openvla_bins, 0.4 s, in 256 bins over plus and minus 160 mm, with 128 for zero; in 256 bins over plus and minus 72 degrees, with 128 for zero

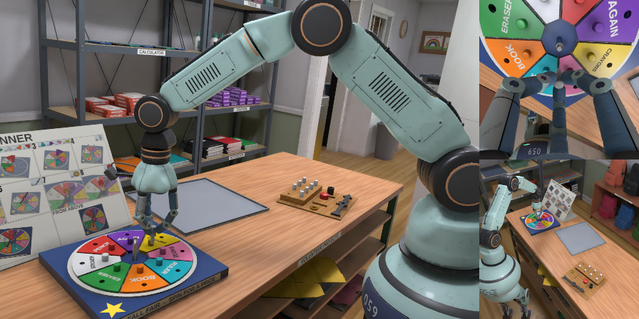R -188 145 855, -10 96 27, 44 -20 87, 8, tips 0 -12 146, 10 5 147, -11 6 146. Base. Camera 502, 10 -96 -27

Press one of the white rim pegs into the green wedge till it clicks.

86 148 73 128 127 127 0 128 128 128 128 128 128 128 128 128 128 128 128
